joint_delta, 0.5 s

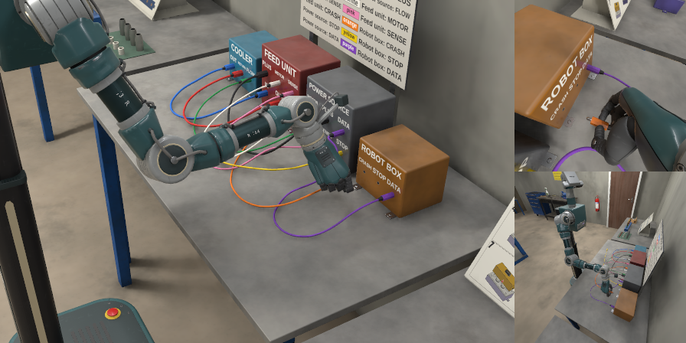R joints 21 23 -10 78 1 -78 105, 606 -333 39, 39 25 -89, 3 -96 -26, 1, tips 17 35 106, 18 57 108, 6 46 61, -10 44 55, -22 43 50. Torso joints 808. Base. Camera -196 -1412 989, 39 73 -57, 88 -48 0

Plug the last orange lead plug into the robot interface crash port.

R579479485394500510472499t502513494i503487492m500500501r500500501l500499501 B500500500
